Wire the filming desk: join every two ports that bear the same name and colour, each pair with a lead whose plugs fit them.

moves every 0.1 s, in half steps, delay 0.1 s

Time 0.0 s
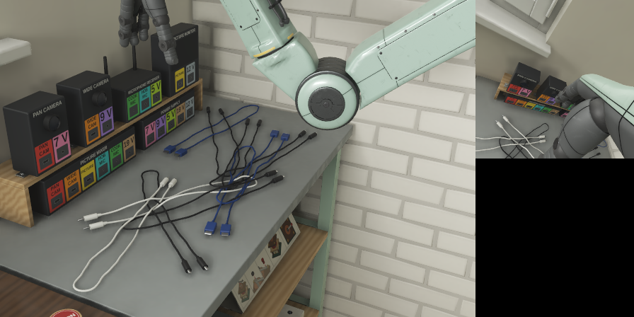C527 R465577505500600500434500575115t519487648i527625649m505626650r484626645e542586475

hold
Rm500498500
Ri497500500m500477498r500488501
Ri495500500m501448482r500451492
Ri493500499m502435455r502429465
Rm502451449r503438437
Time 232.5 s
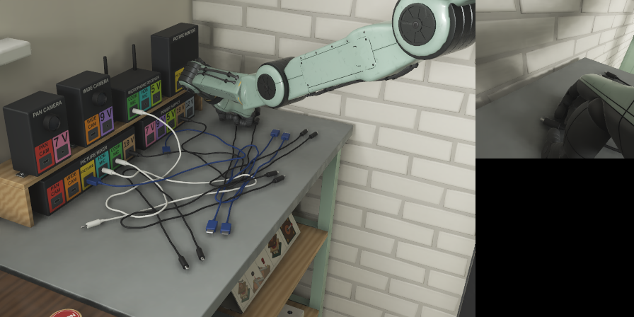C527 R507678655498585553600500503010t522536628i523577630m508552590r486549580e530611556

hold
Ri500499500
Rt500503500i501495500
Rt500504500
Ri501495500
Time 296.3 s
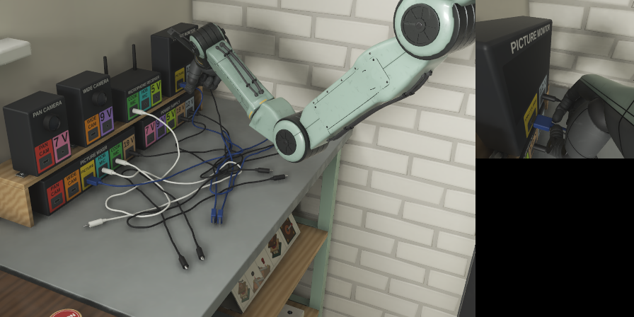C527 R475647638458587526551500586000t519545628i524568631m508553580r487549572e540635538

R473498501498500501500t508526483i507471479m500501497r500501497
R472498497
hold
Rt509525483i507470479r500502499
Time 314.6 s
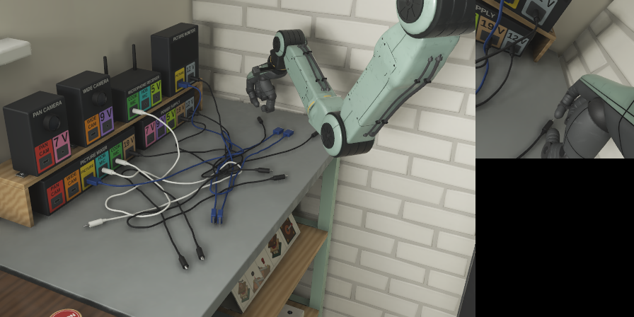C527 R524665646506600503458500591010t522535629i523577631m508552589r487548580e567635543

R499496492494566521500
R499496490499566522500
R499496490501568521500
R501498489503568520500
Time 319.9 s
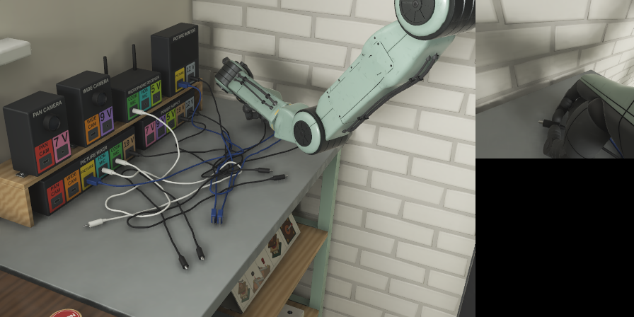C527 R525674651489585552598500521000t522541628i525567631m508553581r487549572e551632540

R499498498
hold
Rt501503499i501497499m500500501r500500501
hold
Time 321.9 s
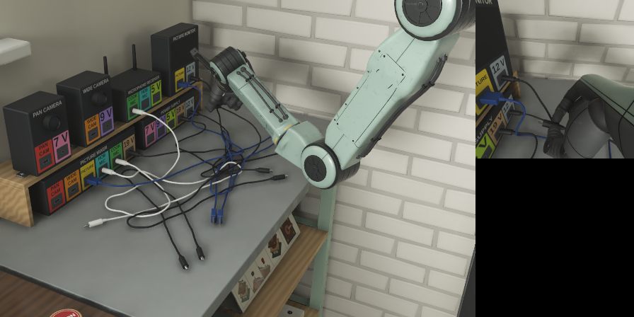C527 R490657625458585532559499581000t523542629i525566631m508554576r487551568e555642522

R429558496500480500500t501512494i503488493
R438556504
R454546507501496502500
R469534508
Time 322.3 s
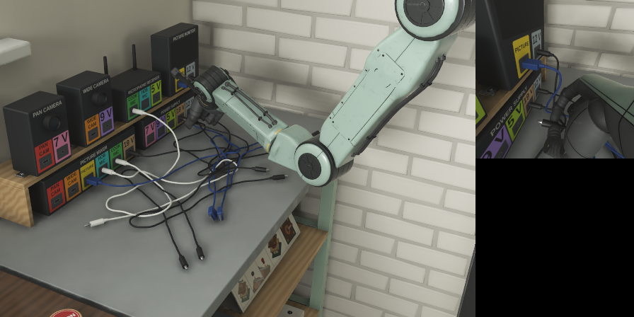C527 R475669624454585526549499587000t522542629i529566632m508554576r487551568e551641522

R483522506
hold
R498504501
hold
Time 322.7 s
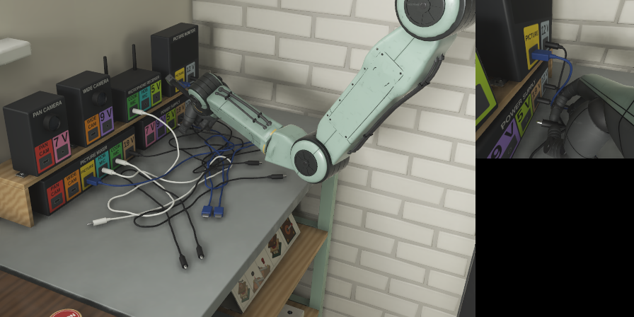C527 R472672625453585526548499588000t522542629i529566632m508554576r487551568e549639523

hold
R491506503497514499500
R481508506495524497500
R477506508495516497500
R480504509
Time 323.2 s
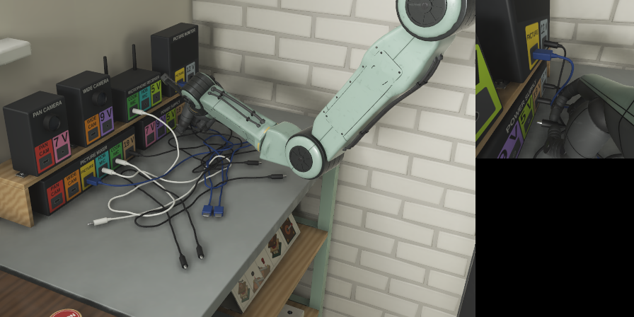C527 R470673626456585529556500583000t522542629i529566632m508554576r487551568e545637525

R487502506
R491500505t501510495i497489494
R493498504t501507497i497492496r500501499
R495498504t501506497i498493496
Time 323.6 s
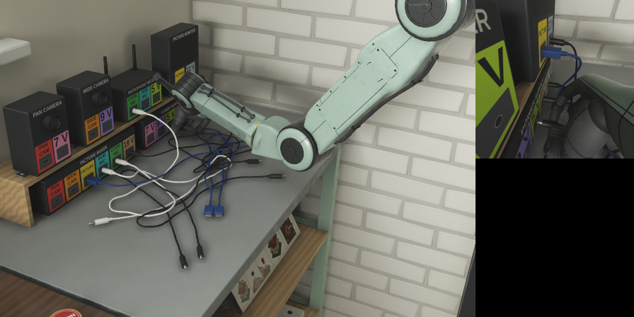C527 R467674627458586529558501582000t522542629i528566632m508554576r487551568e541634527

Rt502507497i501492495
R499500503t502509497i501491495
Rt503510496i502490494
Rt503511495i502489493
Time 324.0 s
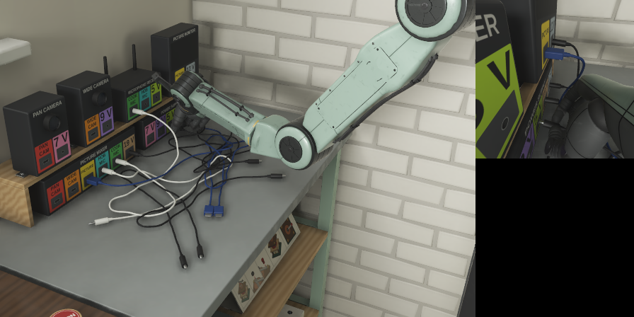C527 R466674627457586529557501582000t521542629i524566632m508554576r487552567e541634528

Rt503515493i503485491m500500501r500499501
R499500503500502500500t505523487i505478484r500499502
R499498503t506529482i507473479r500499501
R499496503t506529481i506472478
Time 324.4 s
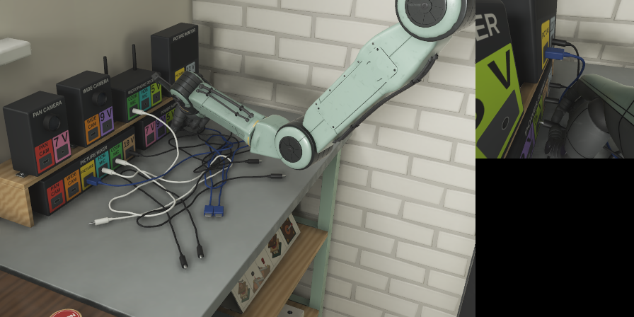C527 R466674627458586529558501582000t521542629i525566632m508554576r487552568e541634528

R497496505m500500499
R494496508500502500500t506530481
R492494509500504500500i507472477
R489494510
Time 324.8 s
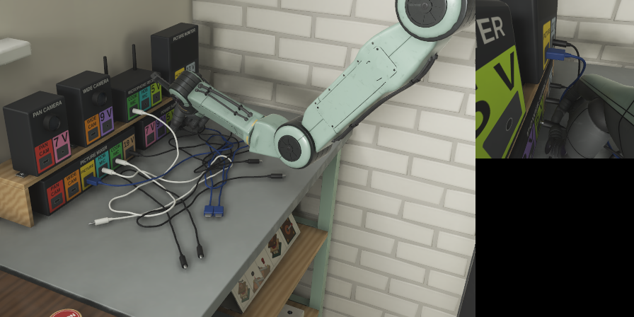C527 R466673627458586529558501581000t520542629i525566632m508554576r487551568e540633528

R485496511500504500500
R482496515
R478496516
hold
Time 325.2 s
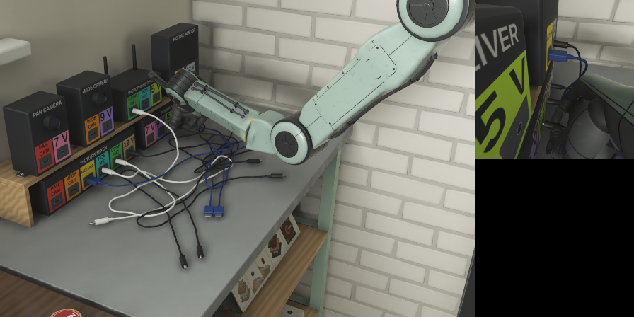C527 R464673628459586530560501580000t519543629i524566633m508554576r487551568e538631529

hold
R487500511
hold
R492500507
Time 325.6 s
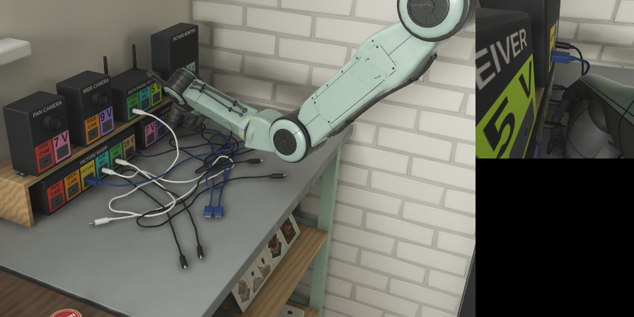C527 R464673628459586530560501580000t518543628i524566633m508554576r487551568e537631530

R497500503
R501502502
R503502501
hold
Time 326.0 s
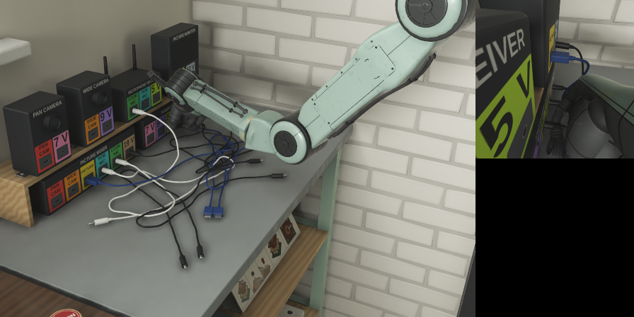C527 R464673628458586530560501580000t518543629i524566633m508554576r487551568e538632529

R501500502
hold
hold
R499500503t507527483i506474479m500500501
Rt505516491i503487489m500499506r500499504
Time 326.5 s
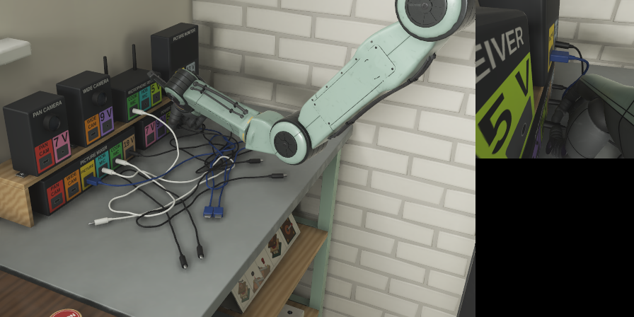C527 R464673628459586530560501580000t519543629i524566633m508554576r487551568e538632529

R497500505t503501498i500503496m500501509r500498509
Rt503495500i499509498m500499511r500499509
R501498502t503494501i497510499m499499509r500499507
R509500497t502494501i498509500r500499504
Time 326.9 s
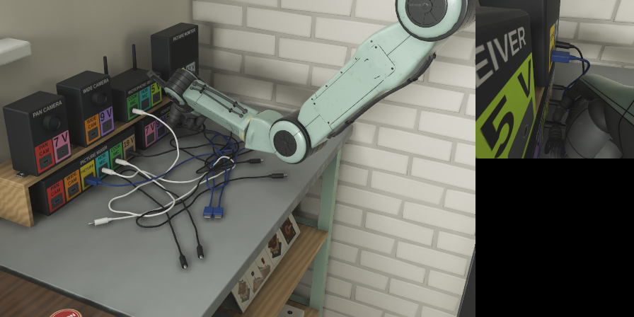C527 R464673628459586530560501580002t522541628i525571630m508554586r487549577e538631529

R521498489t500498500
R533490485i499503500
R542476480i500500501
R546464478i500498501
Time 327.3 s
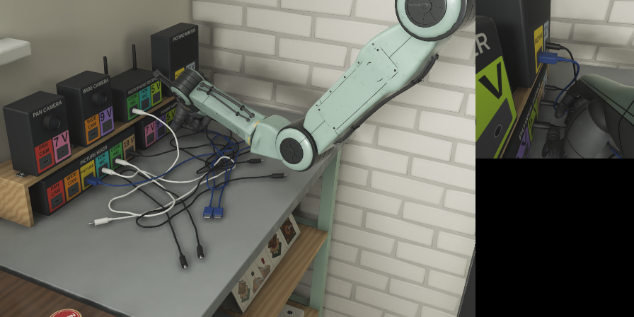C527 R469671626459586530560501580009t522537629i523578630m507552590r487548580e541634527

R538460481i500497500
R527464485
R513478494
R504494499i500499500
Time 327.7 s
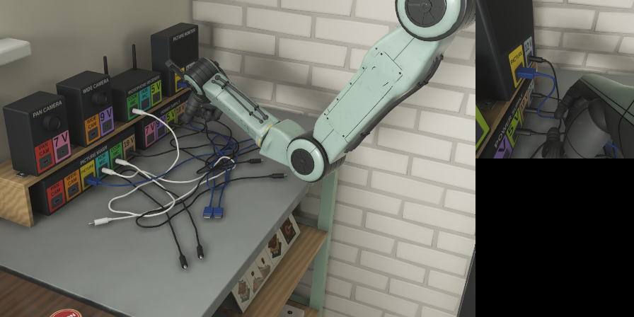C527 R477663622458586530560501580008t522537628i524576631m507552590r487548580e547639523

hold
hold
Re501494497
hold
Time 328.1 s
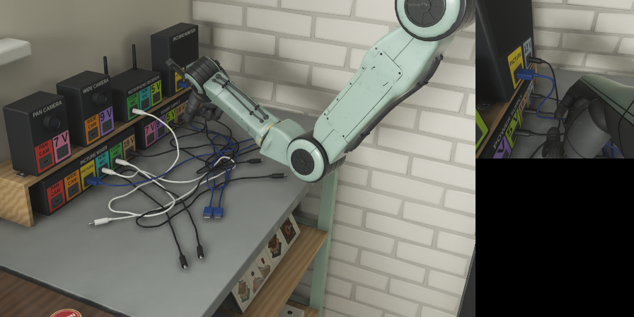C527 R477663622459586530560501580007t522538628i524576631m507552590r487548580e547639523

R500502500e503486497
Re505478496
Re506470494
Re506470494
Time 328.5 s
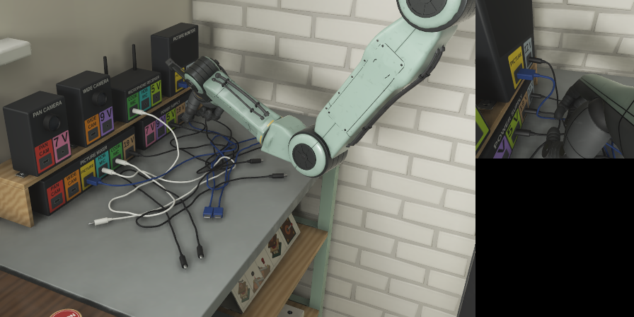C527 R477663622459586530560501580007t522538628i524575631m507552590r487548580e548635523

Re504468494
Re505466496
Re505464496
Re505466496
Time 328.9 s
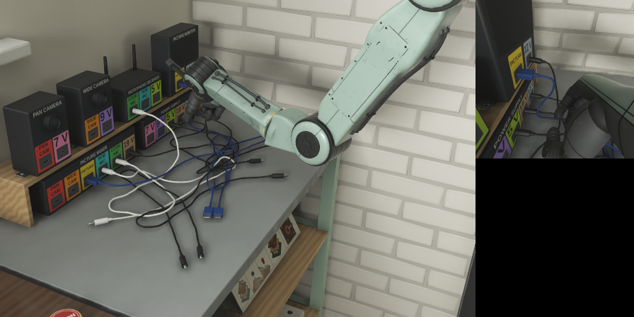C527 R477663622459586530560501580007t522538628i524575631m507552590r487548580e549628522

Re503470497
Re503476497
R500498500
Re502490499
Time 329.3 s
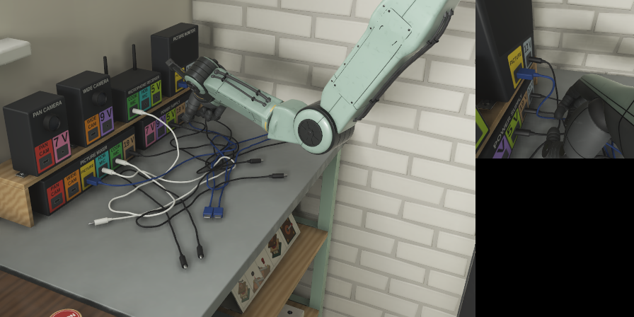C527 R477663622459586530560501580007t522538628i524575631m507552590r487548580e549621521

hold
hold
hold
hold
hold
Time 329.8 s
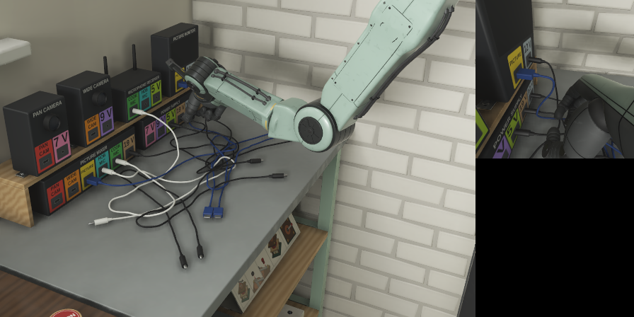C527 R477663622459586530560501580007t522538628i524575631m507552590r487548580e550620521

R511482490500498500500t500498500i500502500
R525466481497494497500
R540460470492482488500
R551462458488470477500
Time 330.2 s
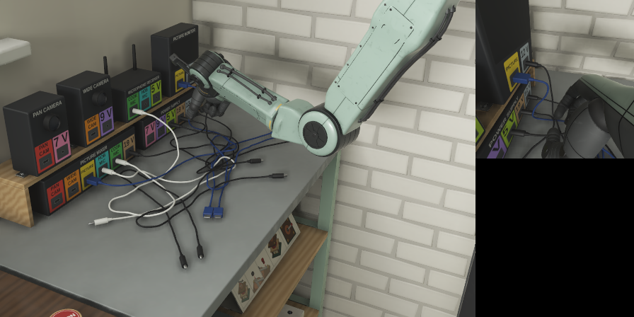C527 R481658619460587527557501582009t522536628i524577631m507552590r487548580e552622520

R558470451486460471500
R558480447485456467500
R559488444487454462500
R557494443489452461500
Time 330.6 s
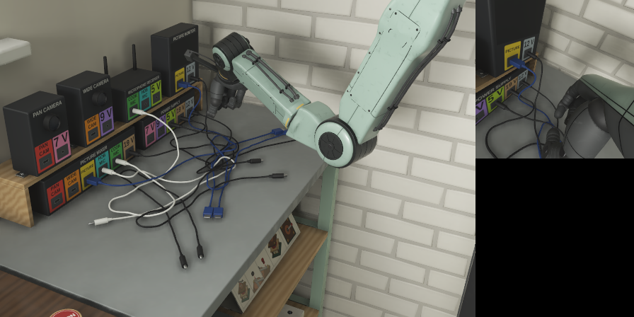C527 R494653607475597508530500595010t522536628i524577631m507552590r487548580e560626515

R555502444494452462500
R553510444497452461500
R553518444501454460500
R551524445502456461500
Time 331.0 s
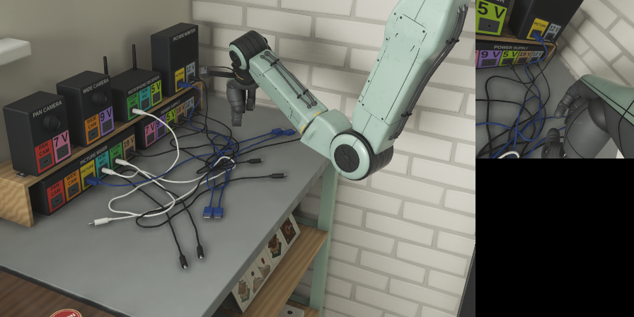C527 R507654594503600502494499600010t522536628i524577631m507552590r487548580e567629508

R544534454504462469500
R535540465505470477500
R523540480502484487500
R509534491501494496500
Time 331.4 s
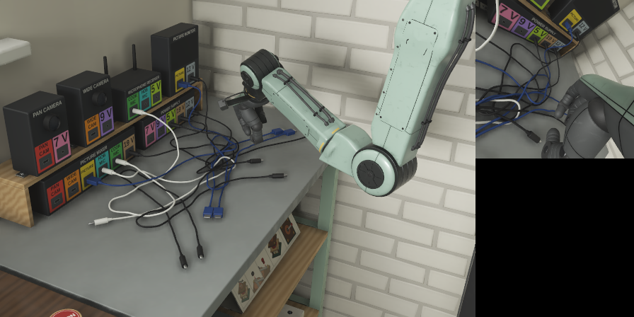C527 R517661586523597509468499595010t522536628i524577631m507552590r487548580e576632498

R503520497
hold
R500500500
hold
R500502500
R503510501
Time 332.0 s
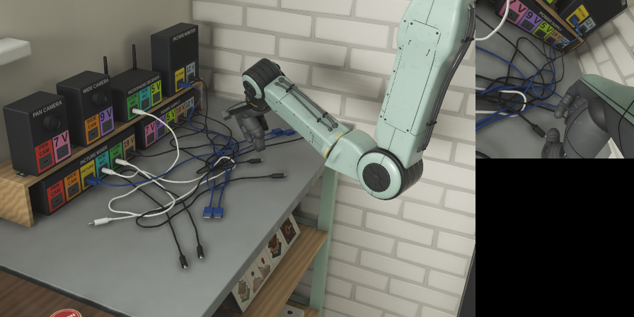C527 R518665585524597509467500594010t522536628i524577631m507552590r487548580e579632496

R505522503500502500500
R508534504
R508544504
R505544503
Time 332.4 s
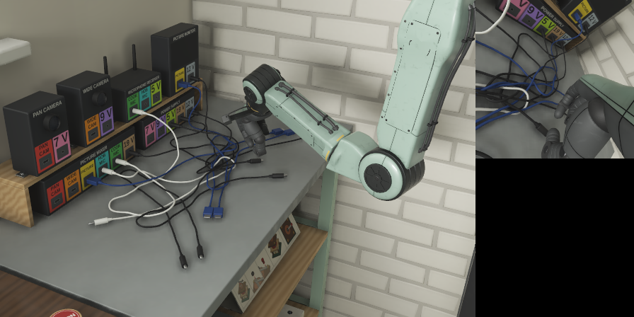C527 R519669585524597509467500595010t522536628i524577631m507552590r487548580e580632495

R503538501
R500526500
R500516500
R500508500
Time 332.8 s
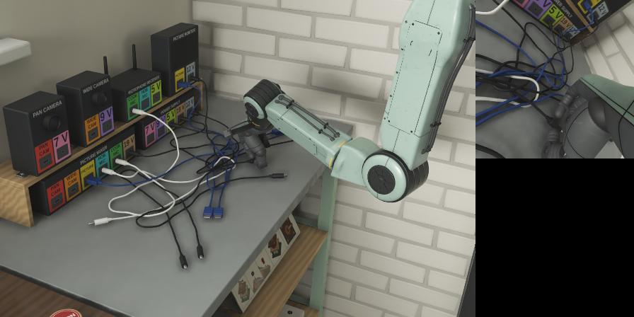C527 R520678586524597509468500595010t522536628i524577630m507552590r487548580e581632494

hold
hold
Rt500503500i500498501
Rt500505500i500496501
hold
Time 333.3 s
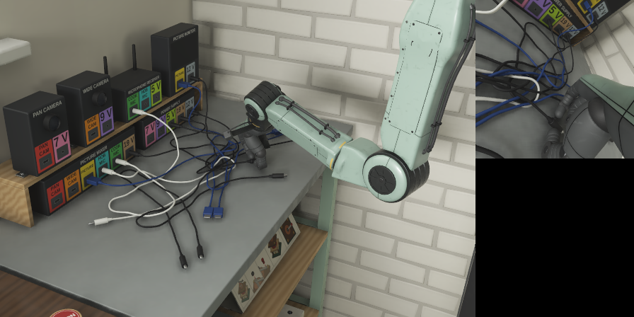C527 R519678586524597509467499595009t522536628i524576629m507552590r487548580e581632494

Ri500496501
Ri500496501
hold
Rt500502500i500496501
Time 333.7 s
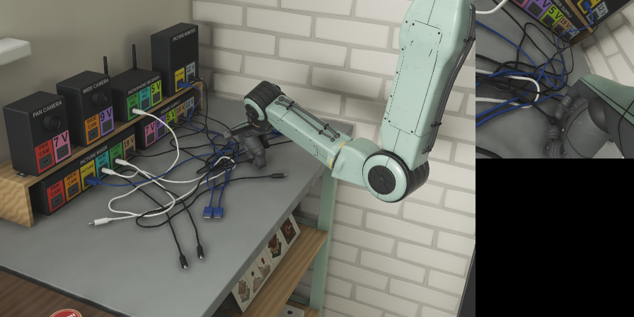C527 R519678586524597509467499595002t522541628i524572630m507552590r487548580e581632494

Rt500503500i500496501
Rt500499500i500501501
Rt500501499i500499500m500500499r500500499
Rt501503498i501498499m501500496r500500496
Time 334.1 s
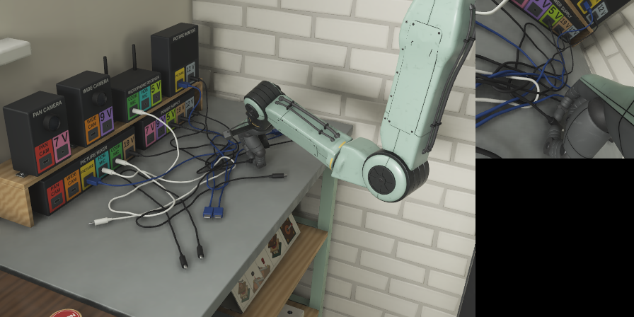C527 R519678586523597509467499595000t522541629i524570630m507552590r487548580e581632494

hold
R501502497i500497500m500500496r500500496
R501496497t500503499i500497500m500500496r500500497
R501488497m500500496r500500497
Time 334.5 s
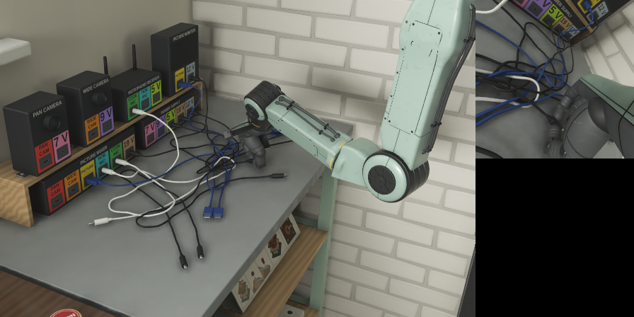C527 R519678586524597509468499595000t523542628i525569629m508552586r487548576e581632494

R499478498m500500496r500500497
R500478500500494500500t500502500i500498500m500500496r500501497
R501486502500482500500
R503492503499470498500i500498499m500501500r500501500
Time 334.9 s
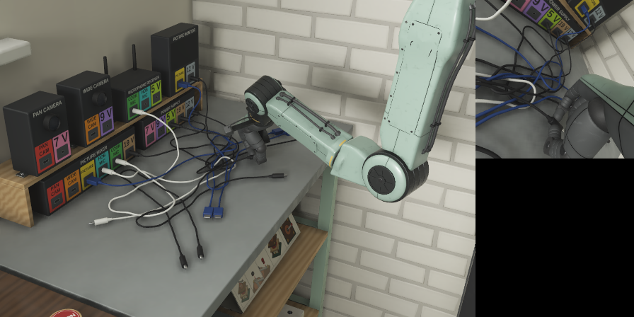C527 R519674586524597509466499594000t522542628i524569630m508553581r487549572e581632494

R508494504500460500500m500500502
R509494503500456500500
R510494505500454500500t500503499
R511496507500454500500i500497498m500500499r500501499
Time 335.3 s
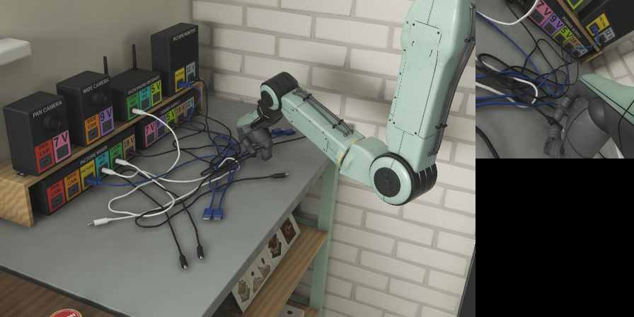C527 R521673587521597516441500581000t522542629i524569631m508553581r487550572e584632491

R511498507501454502500i501496498m500501498r500501498
R513498506501452502500t501504498m500500497
R513498508500452500500m500500497r500501498
R513498508500454500500t500504498m500501497r500501498
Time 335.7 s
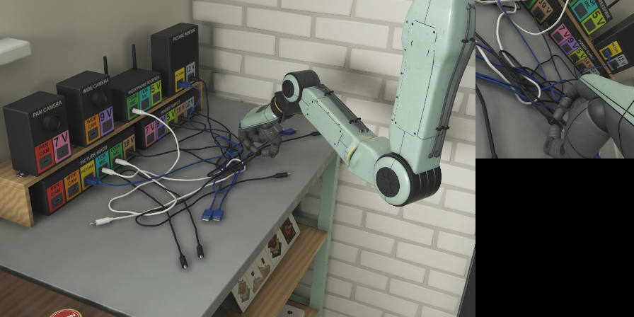C527 R523672588514597522416499554000t522542629i525569630m508553579r487551570e585633490

R513500508500454500500i501496498
R515500508499454498500
R515500508499454498500
R513500508500452500500
